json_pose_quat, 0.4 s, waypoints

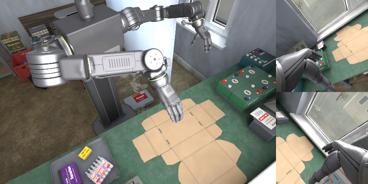R 568 27 1115, 0 0 -100, 100 0 0, 81, tips 13 -10 103, 18 89 104, 3 90 105, -11 90 102, -24 88 86. L 359 477 1066, 1 -7 -100, -100 -4 0, 81, tips 13 10 103, 18 -89 104, 3 -90 105, -11 -90 102, -24 -88 86. Base. Camera 787 -253 1616, -55 36 -75, 62 78 -8
{"right": {"position": [0.568, 0.027, 1.115], "rotation": [0.000, -0.707, -0.707, 0.001], "gripper": 0.081, "thumb": [0.013, -0.010, 0.103], "index": [0.018, 0.089, 0.104], "middle": [0.003, 0.090, 0.105], "ring": [-0.011, 0.090, 0.102], "little": [-0.024, 0.088, 0.086]}, "left": {"position": [0.359, 0.477, 1.066], "rotation": [0.024, 0.720, -0.693, 0.027], "gripper": 0.081, "thumb": [0.013, 0.010, 0.103], "index": [0.018, -0.089, 0.104], "middle": [0.003, -0.090, 0.105], "ring": [-0.011, -0.090, 0.102], "little": [-0.024, -0.088, 0.086]}, "base": [0.000, 0.000, 0.000]}

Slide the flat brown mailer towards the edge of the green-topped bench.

{"left": {"position": [0.417, 0.478, 0.971], "rotation": [0.090, 0.727, -0.677, 0.079]}}
